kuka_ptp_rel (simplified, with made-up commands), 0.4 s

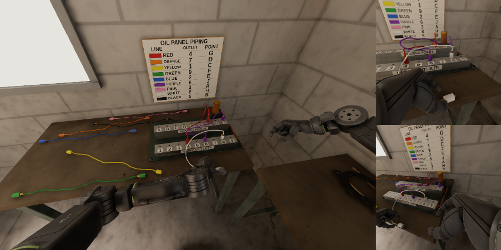R joints 53 77 -53 88 122 -62 5, 499 -346 177, -25 65 -72, 97 20 -16, 17, tips 13 19 105, 13 60 105, 5 36 62, -8 34 56, -18 33 50. L joints 41 14 -78 108 -1 -74 115, 455 -118 29, 17 -60 -78, -96 -27 0, 12, tips 13 -22 104, 13 -57 105, 5 -36 62, -9 -34 55, -18 -33 50. Torso joints 745. Base. Head 0 42. Camera 137 -2 571, 74 0 -67, 0 -100 0

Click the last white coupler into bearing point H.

R: PTP_REL {A1 0.07, A2 0.01, A3 0.02, A4 0.03, A5 -0.03, A6 -0.06, A7 0.09}
R: GRIP(16.5)
L: PTP_REL {A1 -0.13, A2 -1.13, A3 -1.18, A4 -2.92, A5 -0.92, A6 1.60, A7 1.33}
L: GRIP(5.7)
L: SET_thumb({thumb_x 0.0, thumb_y -3.2, thumb_z -0.7})
L: SET_index({index_x 0.1, index_y 2.9, index_z -0.3})
